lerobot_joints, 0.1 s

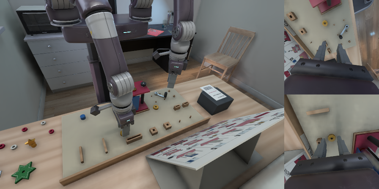R joints -12 61 30 59 -1 30 -79, 514 -92 45, 0 0 -100, -100 -2 0, 37. L joints -2 30 38 90 1 22 56, 434 175 148, 0 -1 -100, -82 57 0, 37. Torso joints 874. Base. Camera 815 -184 497, -67 37 -65, 44 90 5
{"right_j1.pos": -12.2, "right_j2.pos": 60.8, "right_j3.pos": 30.3, "right_j4.pos": 58.9, "right_j5.pos": -0.5, "right_j6.pos": 29.9, "right_j7.pos": -78.7, "right_grip.pos": 39, "left_j1.pos": -2.0, "left_j2.pos": 29.9, "left_j3.pos": 38.1, "left_j4.pos": 90.3, "left_j5.pos": 0.9, "left_j6.pos": 21.6, "left_j7.pos": 56.5, "left_grip.pos": 39, "t1.pos": 873.6, "forward.pos": 0.0, "left.pos": 0.0, "turn_left.pos": 0.0}

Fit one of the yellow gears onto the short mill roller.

{"right_j1.pos": -12.2, "right_j2.pos": 60.8, "right_j3.pos": 30.3, "right_j4.pos": 58.9, "right_j5.pos": -0.5, "right_j6.pos": 30.0, "right_j7.pos": -78.7, "right_grip.pos": 39, "left_j1.pos": 1.3, "left_j2.pos": 32.8, "left_j3.pos": 38.4, "left_j4.pos": 88.4, "left_j5.pos": 1.1, "left_j6.pos": 20.3, "left_j7.pos": 75.5, "left_grip.pos": 39, "t1.pos": 873.6, "forward.pos": 0.0, "left.pos": 0.0, "turn_left.pos": 0.0}
